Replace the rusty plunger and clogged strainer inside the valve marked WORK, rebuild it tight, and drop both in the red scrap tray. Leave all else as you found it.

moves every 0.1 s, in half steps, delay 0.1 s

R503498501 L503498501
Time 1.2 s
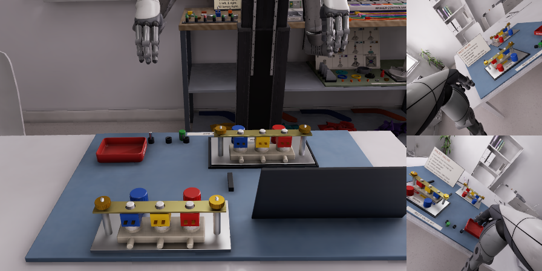C529 R462569501500600500496500400104t509490633i525612635m507613635r489613631e445569595 L590569518500600500504500600103t509510633i525388635m506387635r489387631e608587590

B503498500
B509491501
B519482501
B529473502
B537466502
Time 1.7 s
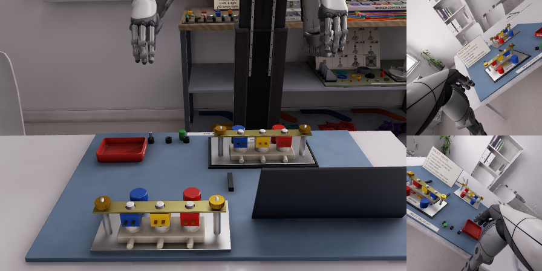C529 R459568496500600500496500400104t509490633i525612635m507613635r489613631e442569591 L586569513500600500504500600103t509510633i525388635m506387635r489387631e605587587

R495502498 B542460503
B547456503
L500498506 B549455503
B549455503
B547457503
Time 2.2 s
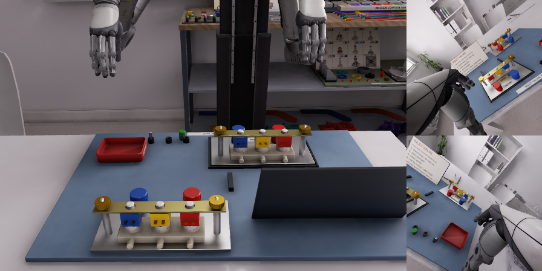C529 R437569472500600500497500400104t509490633i525612635m507613635r489613631e421569569 L564569491500600500503500600103t509510633i525388635m506387635r489387631e584587566

B543460503
B537466503
B528474502
B520482501
B510490500
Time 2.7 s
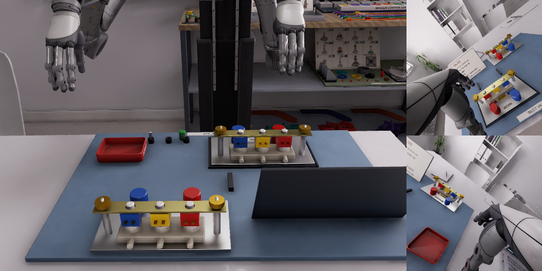C529 R420569453500600500498500400104t509490633i525612635m507613635r489613631e402569548 L547569472500600500502500600103t509510633i525388635m506387635r489387631e565587547

hold
hold
hold
hold
hold
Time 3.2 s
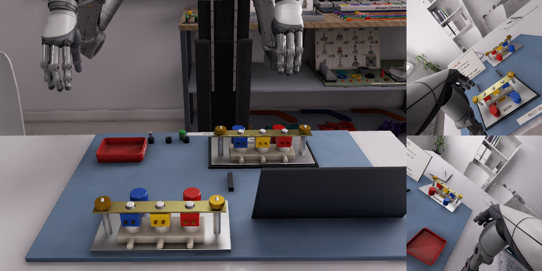C529 R419569452500600500498500400104t509490633i525612635m507613635r489613631e400569545 L546569472500600500502500600103t509510633i525388635m506387635r489387631e563587544

hold
hold
hold
hold
hold
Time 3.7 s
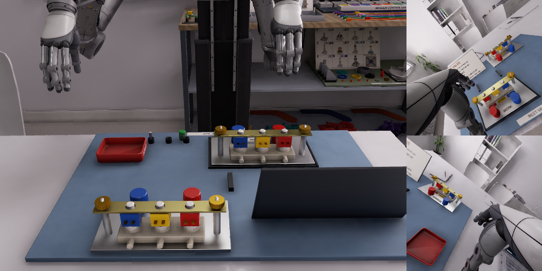C529 R419569452500600500498500400104t509490633i525612635m507613635r489613631e400569545 L546569471500600500502500600103t509510633i525388635m506387635r489387631e562587544

hold
Li498500500m499510500r500504501
Li495500500m498537491r499525499
Li493500500m499559467r499561478
Li494500500m501551450r500564450
Li496500500m501528459r502540444
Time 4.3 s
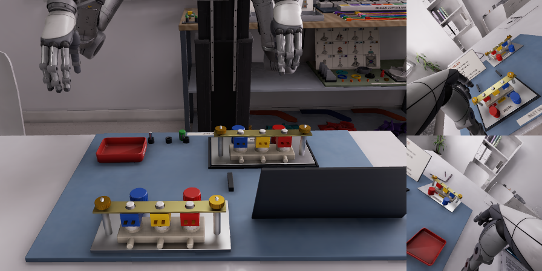C529 R418569452500600500498500400104t509490633i525612635m507613635r489613631e400569545 L546569471500600500502500600081t509510633i519388635m505437615r487433622e562587544

Lm501507480r502511462
Lm501502492r501501488
Lm501500495r500500496
Lm500500496
Ri498500500m499490500r500496501
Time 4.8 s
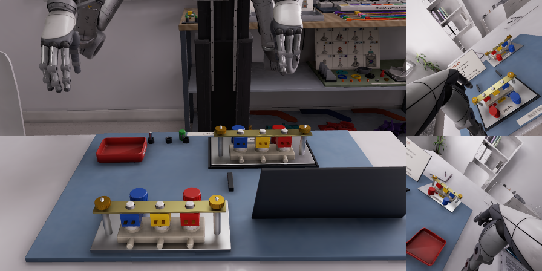C529 R418569452500600500498500400104t509490633i525612635m507613635r489613631e400569545 L546569471500600500502500600072t509510633i516390635m507453581r489457573e562587544

Ri495500500m498463491r499475498
Ri493500500m499441467r499439478
Ri494500499m501449450r500437450
Rm501472459r502460445
Rm501493480r502489462
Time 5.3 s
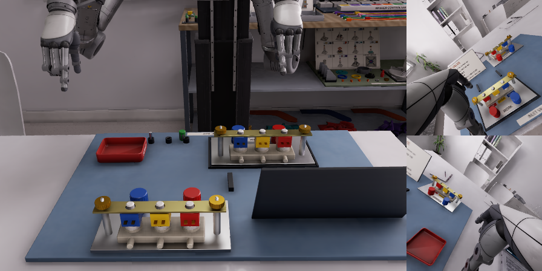C529 R418569452500600500498500400074t509490633i518610635m506550595r488547597e400569545 L546569471500600500502500600073t509510633i516390635m506453580r489457572e562587544

Rm501498492r501501487
Rm501500495r500500495
R509498501t500504501i499501500m500500496r500500498 L503500501500502500500t501496501i500502501
R528502500500502500500t501508501i499497500 L505504496500510500500t501492501i500506501e533502491
R553508499500504500500t502510501i500493500 L510508487500520500500t502490500i500509500e564502484
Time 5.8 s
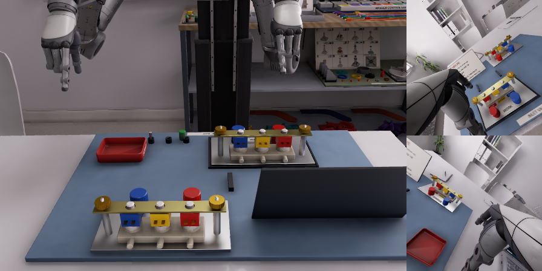C529 R419569451500600500498500400070t509492634i516608636m507547580r489544572e400569545 L545569471500600500503500600070t509508634i516391635m506453580r489457572e563587544

R581516499500504500500t502511500i500490500 L517514478498534501500t502489500i500510500e597500480
R599520496500506500500t502509500i500490499 L520520473499544503500t502490500i500510499e616494479
R607520495500506500500t502509497i500490496 L522522472501550502500t502490497i500510496e629484478
R606520496501506502500t502509493i500490492 L521522471501552502500t502490493i499511492e623474480
R604522498500506500500t503510491i500490490 L521522471499552503500t503490490i500510490e599474485
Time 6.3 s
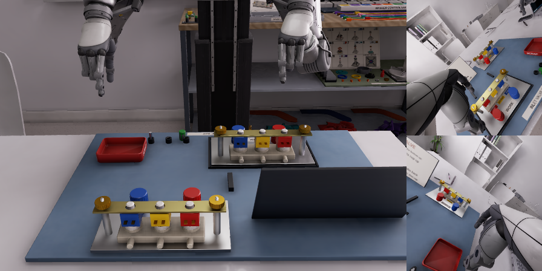C529 R441574450500600500493500400045t512508633i516591633m506547580r489544571e411574540 L549574464501600500537499593044t512491633i517408633m506453580r489457572e587586539

R604522498500506500500t503510491i500496495 L518524469499552503500t502490492i500506495
R604520496500506500500t501505495i500496495 L518522469499552503500t501484497i502515497m500500498r500499498
R605520494500506500500t501502497i500497498 L520522469499552503500t500502501i500501499m500501500r500500499
R606522496500506500500i500497498 L520522469499552503500t500502498i500500497
R604522496499506498500t500501499 L520524469499552503500m500500501r500500501
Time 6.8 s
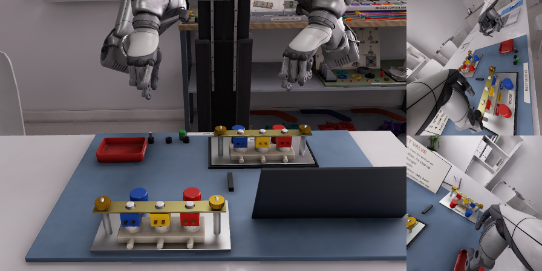C529 R468580449500600501487501401030t514518623i516582624m506547580r489544571e428579533 L554580456501600500574499567025t515479625i517422625m506453580r489456571e606580534

R604522496499506498500t500501502 L520522469499550503500t501499497
R604520496500506500500t501511499i502488496m500500498r500500498e550494468 L518526469500550500500t500486500i502516495m500500498r500500499e524470463
R602522497500506500500t500501500i500500499m500499500r500499500e531484458 L516536470500550500500t499503503i500499500m500500499r500500499
R597530497500506500500i500502500r500500501e515476451 L513546473500544500500t500502500i500497501m500500501r501500500
R585548497499506498500m500500501r500500501e508478458 L510552481498532501500r500500501
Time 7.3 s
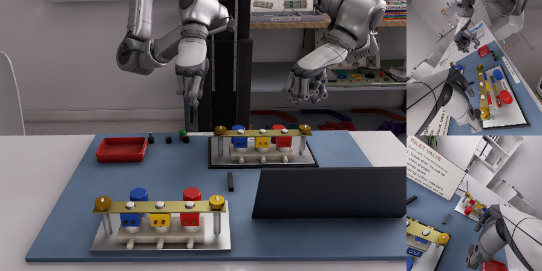C529 R495586447499600500482500402022t515523622i517577622m506547580r489543571e444579525 L559589448500600500596500527022t515477624i517425622m506453579r489457570e615572526

R564560499e510490481 L505552492498518501500m500500501
R533560502499502498500e508504503 L499542498500508500500
R511546502 L498526501500502500500
R499526503 L499510503
hold
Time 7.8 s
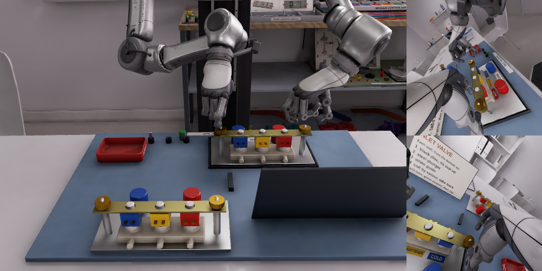C529 R507599447499600500479500402028t515520623i517581623m506547580r489543571e446578522 L560599445500600500599500516028t515480622i517419623m506453580r489457571e615571524

hold
hold
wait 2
R496496501 L497496503
hold
hold
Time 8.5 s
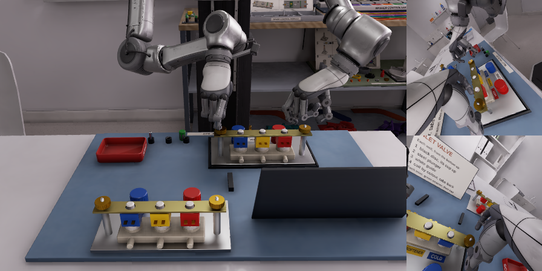C529 R507599447500600500479500402028t515520623i517581623m506547580r489543571e446578522 L560599446500600500599500516028t515480622i517419623m506453580r489457571e615571525

hold
R499518503t501503500i500498501 L499518503t501497500i500502500
R498536501t501506500i500495501 L499534503t501494500i500506500
R498530501t502510499i501491500 L499528503t502491500i501509500
Rt502511500i501490500 Lt502489500i501511500
Rt502511500i502489500 Lt502489500i501511500
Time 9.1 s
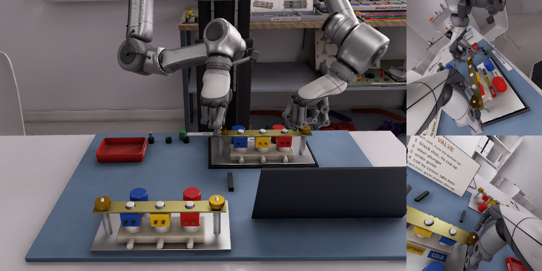C529 R507605446500600500479500402020t516525622i517576624m506547580r489543571e445579524 L560604446500600500599500516020t516475622i517424623m506453580r489457571e614572526

Rt500501500i500498499 L499498503t500499499i500502499
Rt500505498i501494497m500500498r500500498 Lt500495498i501507497m500500498r500500498
Rt501512495i502488493m500500496r500500497 Lt501489495i503513493m500500496r500500497
Rt501516494i503485493r500500497 Lt501484495i503517492r500500497
R499498503500492500500t501514496i502489495m500500497r500500497 L499498503500492500500t501485495m500500497r500500497
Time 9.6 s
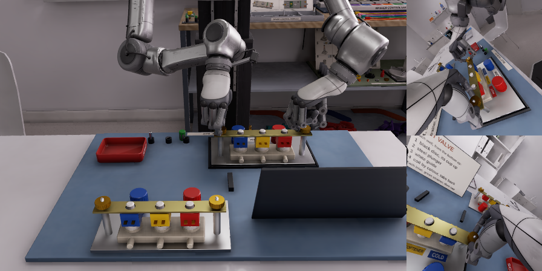C529 R507605446500600500479500402012t516530622i518569623m507547578r489543570e445579524 L560605446500600500599500516010t517468621i518430623m507453578r489456570e614572526

R499496503500454500500t501511498i501492498m500500497r500500497 L499498503500454500500t501484496i503518493m500500497r500500497
R501496502500414500500t500508499i500494499m500500497r500500497e401466478 L499498503500414500500t501484495m500500497r500500497e459550565
R499496503499392498500t501509498i501493498m500500497r500500497 L497496503499392498500t501484495i503517493m500500497r500499497
R499498503501388497500t501511497i502490496m500500497r500501497 L499498503497388499500t501484495m500500497r500499497e404560573
R499498503501386497500t501512496i502488495m500500497r500501497 L499498503497388499500t501483494m500500497r500499497
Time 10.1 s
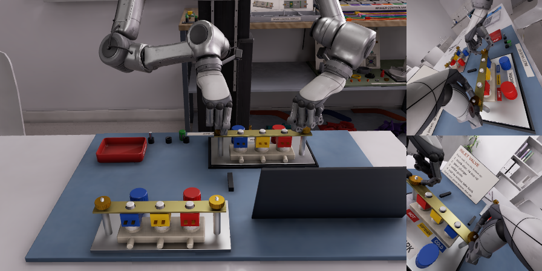C529 R507605447499600500528500404011t517531622i518569623m507547573r489543565e429573521 L560605446500600501579499561009t517468622i518431623m507453573r489456565e607580537

R498498501501394497500t501514495i502486494m500500497r500501497 L499498503497394499500t501483494m500500497r500499497e423530540
R498496501501432497500t501515495i503484493m500501497r500501498 L499498503499430498500t501483495m500499497e472510515
Rt501517494i503483492r500501498 L498498501t501483495r500499498
Rt501517494r500502499 Lt501482494r500499499
Rt501515495i503485493m500501499 Lt501482494m500499499r500499499
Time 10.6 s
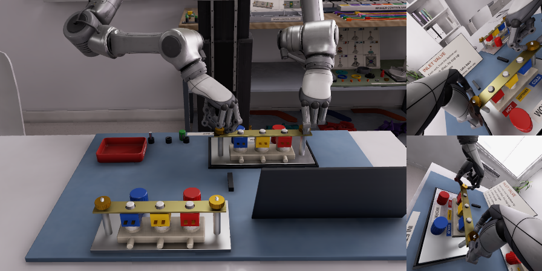C529 R507605446499600499584500445010t517532622i518569623m507548569r489545561e413556509 L560604446500600500521500598010t517468622i518432623m507452569r489455561e593587546

Rt501509497i502490496r500501499 L498498501498500501500t501482494
Rt500506498i501492497 Lt501482494
Rt500503499i500496499 Lt500491498i501508497
Rt500501500i500499500r500500501 Lt500499500i500501500
Rt500500499i500500499r500500501 Lt500501500i500499500
R499498503t500500499i500500499
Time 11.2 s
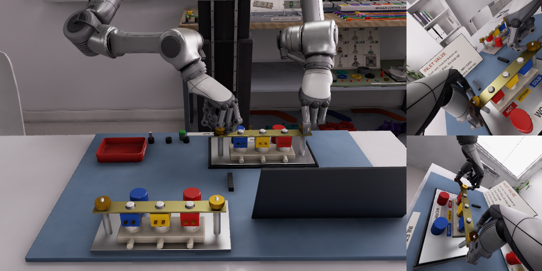C529 R507605446500600500583500445013t516531622i518570624m507549568r489547560e413556509 L560604446500600500521500598012t516470622i518431623m507451568r489454560e593587546

Rt500499500i500500499 Lt500500499i500499500
Rt500499500i500501500 Lt500500499i500499500
Rt500497500i500502500 Lt500502500i500497500
Li500498500
R496498495 L493496505
R488496485500498500500m500498505r500498504 L482494509i500499500m500501502r500501502e500498494
R482494486m500499506r500499506 L480496514m500501506r500501505e507498497
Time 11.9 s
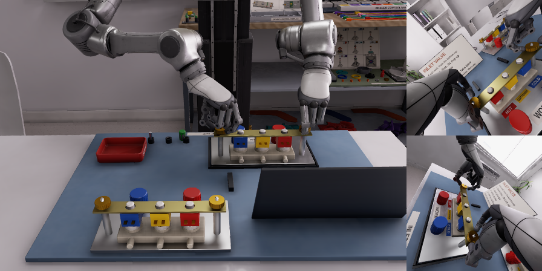C529 R506605446500600500583500445017t516528621i518573623m507549568r489547561e413556509 L559604446499600500521500598016t516473622i518428623m507451568r489454560e592587546

R478494500m500500506r500499506 L491498521i499499500r500503507e509500507
R491496521m500500507r500499506 L515498518m500500507r500502507
R514498542 L541496506i500499500m500500506r500501506
R535500540t500500501m500499505r500499503 L547498484m500500505
R546502514i501493499 L528500468i500504499
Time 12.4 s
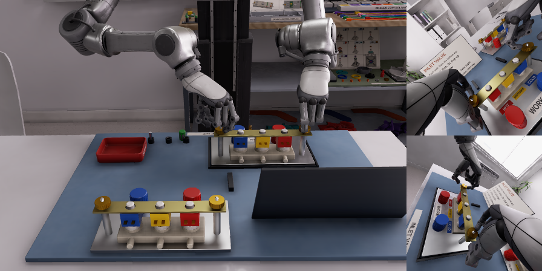C529 R505604448500600500584500445020t516528621i516580624m507547578r489544570e411556510 L561604448500600500521500598019t516473622i517422624m507453577r489456570e595587548

R529500480i501493499 L490498469i500504499
R496498456i500498500 L456498487i500501500m500500501
R467498464i500501500 L454498514
R456500491499500498500t501505499i500501500 L474500538t501496499
R473500525r500499501 L512500536t501495499
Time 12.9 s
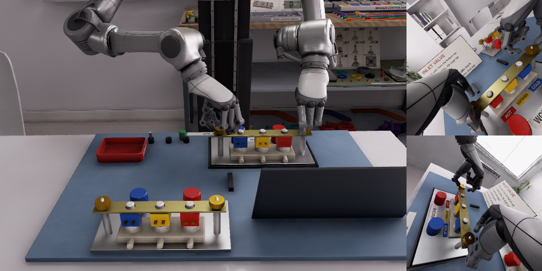C529 R506604443500600500584500445018t516526623i518573624m507547580r489544570e414555507 L556604445500600500521500598019t516475622i518426623m507453579r489456571e593587544

R504496550 L543498518t500498500
R533496541r500500501 L547496488r500500501
R546500514i501492498 L528500466t500501501
R528500478i501493498 L490498468i500505499
R495500455i500499500 L456498487i500501500
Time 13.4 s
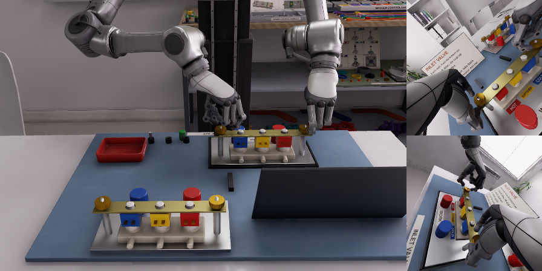C529 R510604449500600500584500445016t516528622i517574623m507547580r489544572e413558510 L563604444499600500521500598017t516472622i518426624m507453580r489456571e597586546

R467498464t500501500 L454498515
R456498491t501505500 L472498539t501496499m500500501
R473498525 L512500536t501495499
R503498548t500501500 L544498515
R533498541 L547498488t500499500
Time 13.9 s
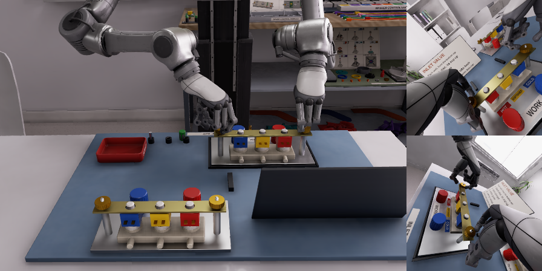C529 R503603446500600500584499445018t516528622i517577624m507547580r489544572e411555510 L558604449499600499521501598017t516472622i518424624m507453580r489456572e594587548

R546502514 L528500468
R528500478i501493498 L490498469t500501500i500504499
R496500456i500498500 L456498487i500501500
R467498464t500501500i500499500 L452498514
R456498491t501505499i500501500 L471498537
